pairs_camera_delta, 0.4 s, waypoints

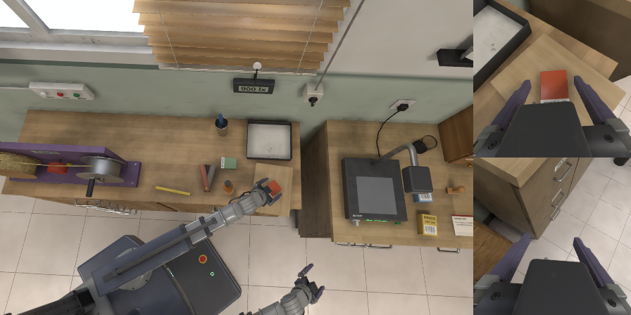R 320 483 1040, 58 -3 81, 42 87 -27, 80. L 160 134 1147, 50 -17 85, 63 75 -23, 80. Camera 1175, 0 -30 -96

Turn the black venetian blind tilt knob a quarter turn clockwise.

R: position x=+0 y=+0 z=+0 | L: position x=+42 y=-100 z=-32 rotation rx=+18.1 ry=+2.9 rz=-17.7
